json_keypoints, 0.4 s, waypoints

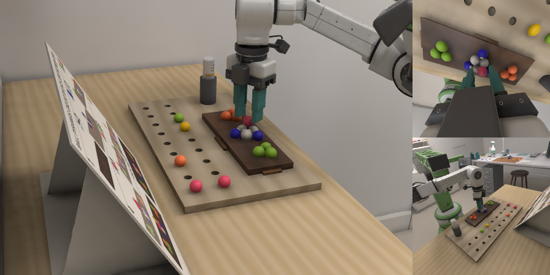R 752 88 78, 0 0 -100, 68 -73 0, 35. Camera 954 1120 532, -10 -89 -44, -99 10 1
{"arm": {"points": [752.1, 87.6, 197.7, 733.1, 108.1, 77.8, 770.6, 68.2, 77.6]}}

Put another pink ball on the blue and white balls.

{"arm": {"points": [811.3, 237.1, 214.1, 786.8, 249.6, 94.2, 835.6, 224.8, 94.1]}}
